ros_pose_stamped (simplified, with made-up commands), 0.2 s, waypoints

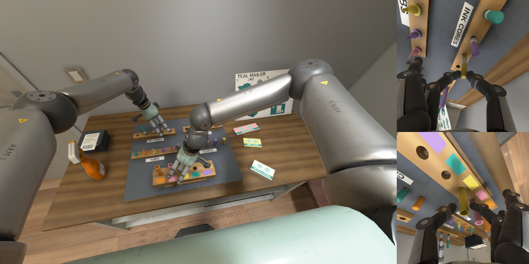R 432 0 126, 12 24 -96, -81 58 5, 25, tips 0 -22 145, 23 81 144, 0 21 146, -23 80 144. L 706 107 124, 5 -27 -96, 94 33 -4, 6, tips 0 15 144, 23 -82 144, 0 -9 146, -23 -83 143. Base. Camera 132 -13 718, 62 -11 -78, -17 -98 0
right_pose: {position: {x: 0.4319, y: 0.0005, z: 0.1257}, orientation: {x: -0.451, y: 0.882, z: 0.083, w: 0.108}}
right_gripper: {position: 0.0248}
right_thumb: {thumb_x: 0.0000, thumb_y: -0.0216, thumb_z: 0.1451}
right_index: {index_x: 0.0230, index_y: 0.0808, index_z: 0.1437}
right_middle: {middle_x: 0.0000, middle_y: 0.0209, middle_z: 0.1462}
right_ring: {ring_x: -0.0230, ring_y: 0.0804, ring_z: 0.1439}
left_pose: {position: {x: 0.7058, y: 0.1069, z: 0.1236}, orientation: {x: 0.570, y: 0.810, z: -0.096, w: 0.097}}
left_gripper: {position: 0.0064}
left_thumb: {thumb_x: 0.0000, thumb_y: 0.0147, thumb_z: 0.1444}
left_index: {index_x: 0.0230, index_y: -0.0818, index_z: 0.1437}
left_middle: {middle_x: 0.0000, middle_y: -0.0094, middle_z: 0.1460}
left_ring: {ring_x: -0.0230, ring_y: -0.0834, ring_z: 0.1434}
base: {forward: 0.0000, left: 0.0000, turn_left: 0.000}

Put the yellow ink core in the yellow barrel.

right_pose: {position: {x: 0.4322, y: 0.0007, z: 0.1368}, orientation: {x: -0.451, y: 0.882, z: 0.083, w: 0.108}}
right_gripper: {position: 0.0348}
right_thumb: {thumb_x: 0.0000, thumb_y: -0.0267, thumb_z: 0.1450}
right_index: {index_x: 0.0230, index_y: 0.0968, index_z: 0.1337}
right_middle: {middle_x: 0.0000, middle_y: 0.0252, middle_z: 0.1469}
right_ring: {ring_x: -0.0230, ring_y: 0.0974, ring_z: 0.1339}
left_pose: {position: {x: 0.7040, y: 0.1065, z: 0.1555}, orientation: {x: 0.569, y: 0.811, z: -0.096, w: 0.097}}
left_gripper: {position: 0.0000}
left_thumb: {thumb_x: 0.0000, thumb_y: 0.0056, thumb_z: 0.1409}
left_index: {index_x: 0.0230, index_y: -0.0814, index_z: 0.1439}
left_middle: {middle_x: 0.0000, middle_y: 0.0055, middle_z: 0.1395}
left_ring: {ring_x: -0.0230, ring_y: -0.0883, ring_z: 0.1398}
base: {forward: -0.0002, left: 0.0002, turn_left: 0.000}
